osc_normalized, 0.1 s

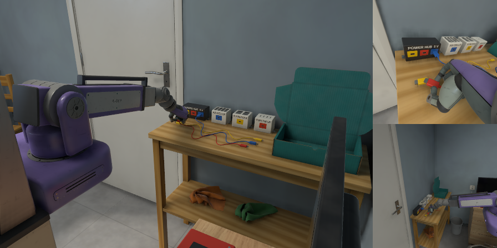R 726 51 26, 25 34 -91, 74 -67 -4, 0, tips 18 33 104, 18 62 104, 7 32 70, -8 29 64, -18 31 57. Base. Camera -327 -650 531, 79 49 -38, 52 -85 -1

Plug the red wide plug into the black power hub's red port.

[0.036, -0.007, 0.000, 0.003, -0.008, -0.109, 1.00, 0.000, 0.000, 0.000, 0.000, 0.000, 0.000, 0.000, 0.000, 0.000, 0.000, 0.000, 0.000, 0.000, 0.000, 0.000, 0.000, 0.000, 0.000]
